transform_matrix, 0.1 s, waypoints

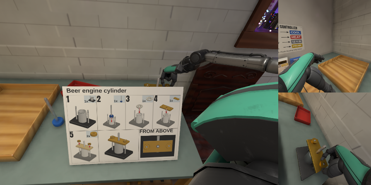R 404 -544 143, -1 0 -100, 100 0 -1, 7, tips 5 31 125, 25 62 125, 6 44 75, -10 41 66, -21 40 60. L 485 249 204, 61 -41 -67, -78 -48 -41, 96, tips 15 12 123, 21 -106 124, 4 -106 125, -13 -107 122, -28 -104 102. Base. Head -41 37. Camera 106 -57 555, 54 -53 -65, -65 -75 6
right matrix: 0.000 1.000 -0.015 0.404 1.000 0.000 -0.003 -0.544 -0.003 -0.015 -1.000 0.143; gripper: 0.007; thumb: 0.005 0.031 0.125; index: 0.025 0.062 0.125; middle: 0.006 0.044 0.075; ring: -0.010 0.041 0.066; little: -0.021 0.040 0.060
left matrix: 0.151 -0.775 0.613 0.485 -0.774 -0.478 -0.414 0.249 0.614 -0.412 -0.673 0.204; gripper: 0.096; thumb: 0.015 0.012 0.123; index: 0.021 -0.106 0.124; middle: 0.004 -0.106 0.125; ring: -0.013 -0.107 0.122; little: -0.028 -0.104 0.102
base: 0.000 0.000 0.000
head: -0.717 0.644

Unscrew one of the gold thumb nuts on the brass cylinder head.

right matrix: 0.008 1.000 -0.014 0.404 1.000 -0.008 -0.003 -0.544 -0.003 -0.014 -1.000 0.142; gripper: 0.000; thumb: -0.001 0.035 0.125; index: 0.031 0.060 0.126; middle: 0.006 0.044 0.073; little: -0.022 0.040 0.059
left matrix: 0.152 -0.776 0.612 0.485 -0.774 -0.479 -0.414 0.249 0.614 -0.411 -0.674 0.204
head: -0.714 0.644
